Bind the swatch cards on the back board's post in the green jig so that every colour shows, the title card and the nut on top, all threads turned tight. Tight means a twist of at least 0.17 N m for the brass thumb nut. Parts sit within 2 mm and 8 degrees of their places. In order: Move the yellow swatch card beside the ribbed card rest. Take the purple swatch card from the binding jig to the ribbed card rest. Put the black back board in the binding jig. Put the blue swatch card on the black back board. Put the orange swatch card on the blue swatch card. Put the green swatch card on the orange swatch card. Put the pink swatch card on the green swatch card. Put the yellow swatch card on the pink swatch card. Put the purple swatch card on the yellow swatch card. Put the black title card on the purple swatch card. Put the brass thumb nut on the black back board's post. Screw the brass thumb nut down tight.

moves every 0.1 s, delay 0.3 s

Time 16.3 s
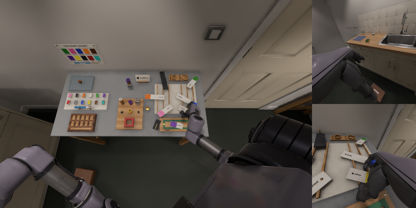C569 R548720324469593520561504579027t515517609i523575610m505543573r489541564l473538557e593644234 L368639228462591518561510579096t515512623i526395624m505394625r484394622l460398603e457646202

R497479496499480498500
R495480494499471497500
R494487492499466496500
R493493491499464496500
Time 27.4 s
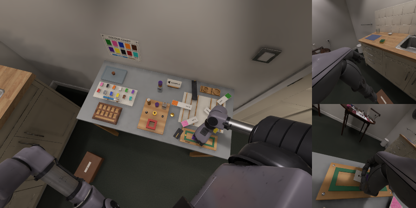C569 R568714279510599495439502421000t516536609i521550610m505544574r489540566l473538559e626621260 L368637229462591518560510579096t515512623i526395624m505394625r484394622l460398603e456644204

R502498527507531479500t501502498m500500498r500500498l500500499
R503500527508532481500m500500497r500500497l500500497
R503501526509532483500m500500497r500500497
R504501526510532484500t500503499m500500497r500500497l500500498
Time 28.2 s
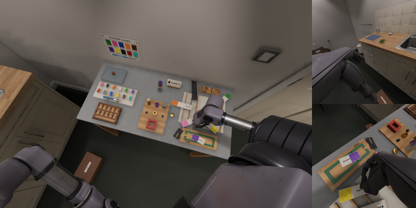C569 R571708300553583482416554496000t515540608i521550610m505544570r489540562l473538556e623623264 L368637229462591518560510579096t515512623i526395624m505394625r484394622l460398603e456644204

R506500525514532493500l500501500
R506500526515532495500t501502499
R506500527516531496500
R506500526516530498500
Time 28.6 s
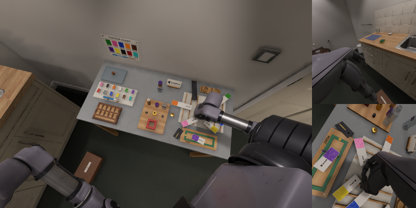C569 R573708311554579471433561543000t515540608i521550610m505544569r488541561l473538555e620626264 L368637229462591518560510579096t515512623i526395624m505394625r484394622l460398603e456644204

R506500525517530500500t500502499
R508499525518529501500
R507499524518528502500i500498499
R507499523519527504500
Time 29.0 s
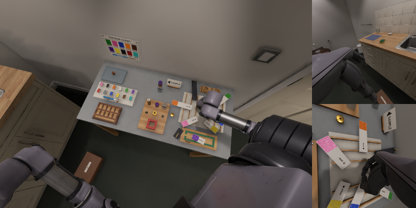C569 R575708322543584467463549579000t515540608i521550610m505544569r488541561l473539555e619627265 L367637229462591518560510579096t515512623i526395624m505394625r484394622l460398603e456644204

R507501523519527506500
R507504523520526507500
R507509523519524508500t501501499
R506517522519522510500
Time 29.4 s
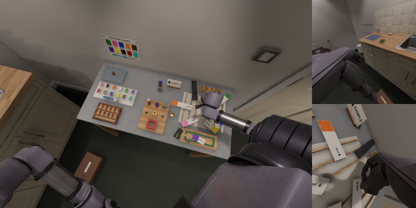C568 R578707332527593476497525597000t515540608i521550610m505544569r488541561l473539555e619627265 L368637229462591518560510579096t515512623i526395624m505394625r484394622l460398603e456644204

R505521519517518509500
R503521511511511506500t500502499
R501517505506506503500
R501511502
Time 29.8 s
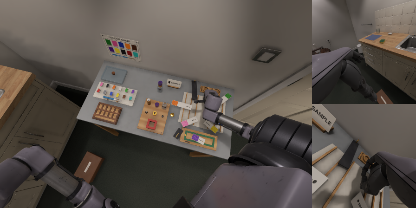C569 R580712342510599495528502596000t515539608i521550610m505544569r488541561l473539555e616630263 L368637229462591518560510579096t515512623i526395624m505394625r484394622l460398603e456644204

R500507501
hold
R500501500
hold
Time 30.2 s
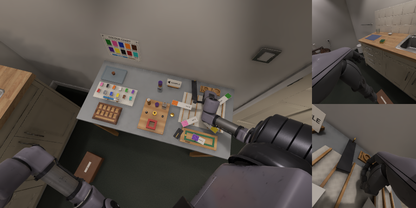C569 R580719345506600502536496593000t515539608i521550610m505544569r488541561l473539555e611635261 L368637229462591518560510579096t515512623i526395624m505394625r484394622l460398603e456644204

hold
R500501500t500500499i500500499
Rt500492502i501510501m500500502r500499502l500499502
R500501500t500482501i502519501m500500505r500499504l500499504
Rt500480501i502523500m500500505r500499505l500499504
hold
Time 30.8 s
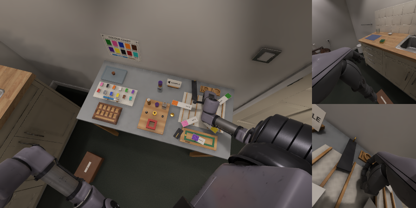C569 R580719345506600502536496593000t515539608i521551609m505544569r488541561l473539555e610635261 L368637229462591518560510579096t515512623i526395624m505394625r484394622l460398603e456644204

hold
Rt500498499
R500499500t501499499
R500495499t500498499i500502500
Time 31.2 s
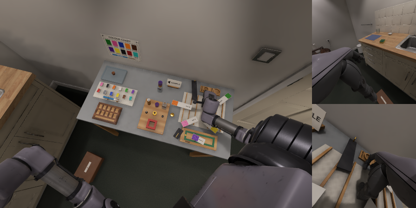C569 R580720345506600502536496593025t515519609i523574609m505544574r489540566l473538559e610635260 L368637229462591518560510579096t515512623i526395624m505394625r484394622l460398603e456644204

R500490499499499500500t500498500
R499483497497496498500
R498479493493491496500
R495478486487483494500
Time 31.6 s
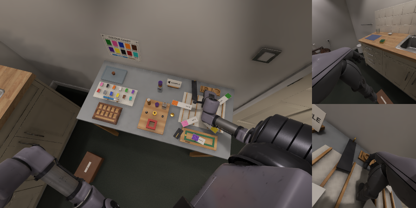C569 R580719345506600502536496593027t515517608i524576609m505544574r489540566l473538559e610635260 L368637229462591518560510579096t515512623i526395624m505394625r484394622l460398603e456644204

R494481481483477492500
R493488478482473492500
R492495477482471493500
R493499476482470495500
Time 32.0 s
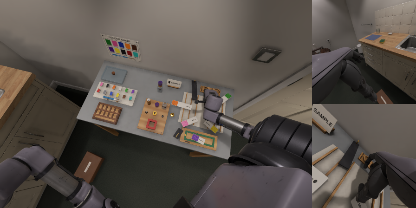C569 R579710340513599491520506598029t515516608i524577609m505544574r489540566l473538559e617630262 L368637229462591518560510579096t515512623i526395624m505394625r484394622l460398603e456644204

R492500476483469496500
R493500476484468497500
R493501475485467498500
R494501476486467500500
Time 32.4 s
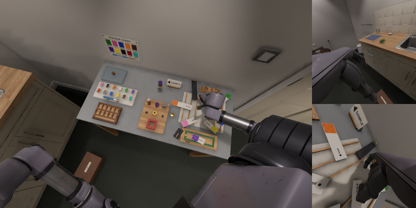C569 R577708330529593476481530594029t515516608i524577609m505544574r489540566l473538559e622625265 L367637229462591518560510579096t515512623i526395624m505394625r484394622l460398603e456644204

R494501475487468502500
R493500475488467503500
R494500474489467504500
R494500475490467506500
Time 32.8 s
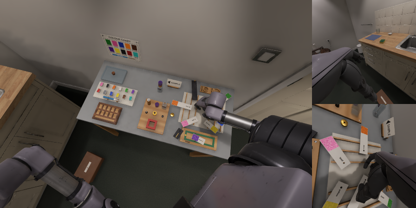C569 R574708320543587475444547568029t515516608i524577609m505544574r489540566l473538559e623623266 L368637229462591518560510579096t515512623i526395624m505394625r484394622l460398603e456644204

R495499474491467508500
R495499474492467509500
R496500475493468510500
R496500475494468512500
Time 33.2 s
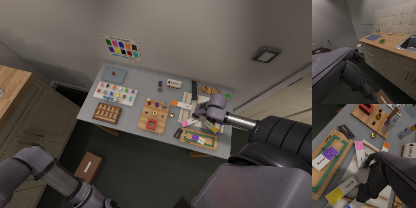C569 R572708310547587484418550527029t515516608i524577609m505544574r489540566l473538559e626620266 L368637229462591518560510579096t515512623i526395624m505394625r484394622l460398603e456644204

R497499475496468514500
R497499474497469515500
R498500474497470516500
R497500475498471517500
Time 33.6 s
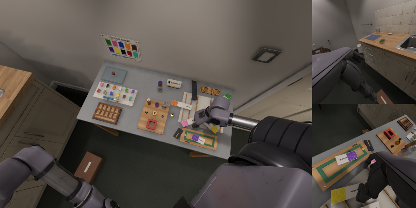C569 R570708300538592496409537482029t515516608i524577609m505544574r489540566l473538559e629616266 L368637229462591518560510579096t515512623i526395624m505394625r484394622l460398603e456644204

R498500476499472518500
R498502476500473519500
R499503477501475519500
R499503481501480517500
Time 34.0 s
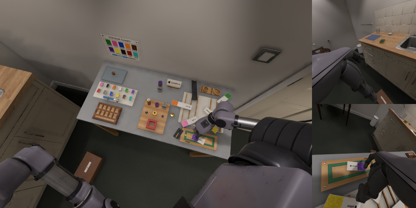C569 R568708290516599506419516444029t515516608i524577609m505544574r489540566l473538559e633610267 L368637229462591518560510579096t515512623i526395624m505394625r484394622l460398603e456644204

R499502487501486512500
R499501493501492507500
hold
R500501499500499501500
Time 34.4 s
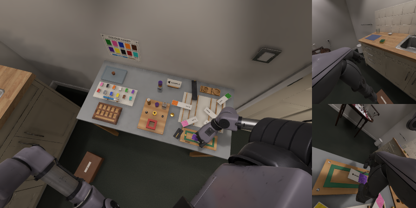C569 R567708281489599507439499421029t515516608i524577609m505544574r489540566l473538559e635606267 L368637229462591518560510579096t515512623i526395624m505394625r484394622l460398603e456644204

hold
R500500500
hold
hold
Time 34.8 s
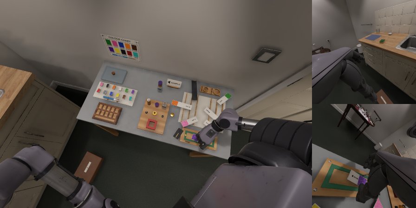C569 R566709280484598508443497418029t515516608i524577609m505544574r489540566l473538559e635606267 L368637229462591518560510579096t515512623i526395624m505394625r484394622l460398603e456644204

hold
R500506500
R499513500499501500500
R499519500
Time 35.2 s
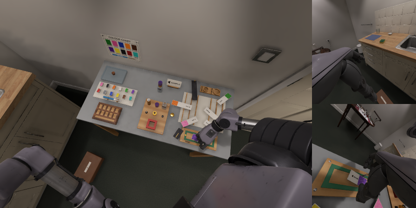C569 R566709280484598507443497418029t515516608i524577609m505544574r489540566l473538559e635606267 L368637229462591518560510579096t515512623i526395624m505394625r484394622l460398603e456644204

R499520500
R500516500
R500510500
hold
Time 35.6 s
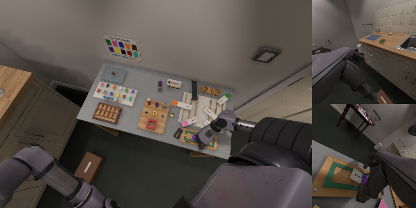C569 R566714280484599507442496418029t515516608i524577609m505544574r489540566l473538559e632611263 L368637229462591518560510579096t515512623i526395624m505394625r484394622l460398603e456644204

R500501500
hold
hold
hold
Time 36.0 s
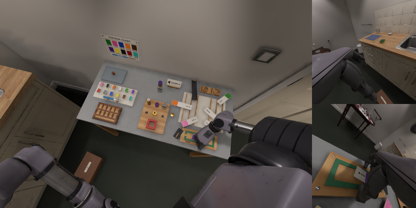C569 R566718280484599507442496418029t515516608i524577609m505544574r489540566l473538559e629616260 L368637229462591518560510579096t515512623i526395624m505394625r484394622l460398603e456644204

R500501500
R500502500
hold
R500502500
R500500500
hold
Rt501500500
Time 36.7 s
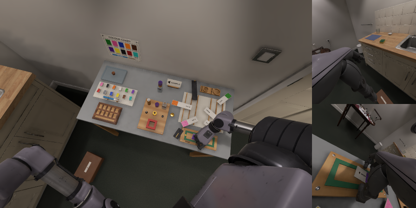C569 R566719280484599507442496418029t515516608i524577609m505544574r489540566l473538559e629616260 L368637229462591518560510579096t515512623i526395624m505394625r484394622l460398603e456644204

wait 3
Rt500502500i500497500
R499500499t500504500i500495500
hold
Rt500505500i500495500
Rt500504500i500495500
Ri500495500
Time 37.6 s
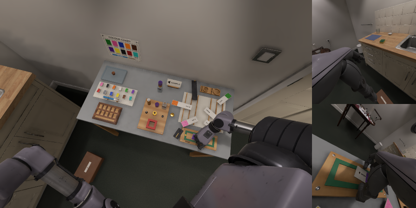C569 R566719280484599507442496418026t516518608i523574609m505544574r489540566l473538559e629616259 L368637229462591518560510579096t515512623i526395624m505394625r484394622l460398603e456644204

Rt500503500i500495500
Ri500498500
Rt500501500i500497499
Rt500505498i499493497m500500497r500500497l500500498
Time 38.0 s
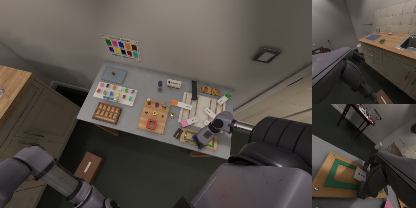C569 R566718279484599507442496418018t516523608i523568609m505544574r489540566l473538559e629617259 L368637229462591518560510579096t515512623i526395624m505394625r484394622l460398603e456644204

Rt500509497i499490495
Rm500500497r500500497l500500497
Rt501511497i499489496m500500497r500500497
Rm500500497r500500497l500500498
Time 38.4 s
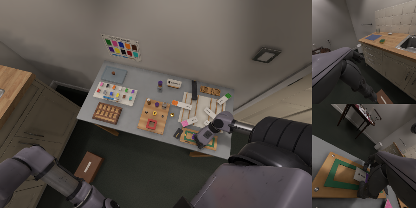C569 R566718279484599507442496418018t516523608i523568610m505544572r489540564l473538558e629616259 L368637229462591518560510579096t515512623i526395624m505394625r484394622l460398603e456644204

Rm500500497r500500497l500500498
R500500500
R500495500i499489495m500500497r500501497l500501498
R500489500
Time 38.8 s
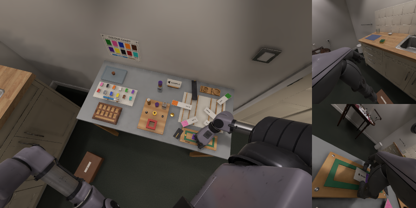C569 R566718279484599507442496418018t515523609i523567610m505544568r489540560l473538555e629616259 L368637229462591518560510579096t515512623i526395624m505394625r484394622l460398603e456644204

R501482500m500500497r500501498l500501498
R501477501500501500500
R501476505499504496500m500501498r500501499l500501498
R501479510499509492500t501509497i499491496
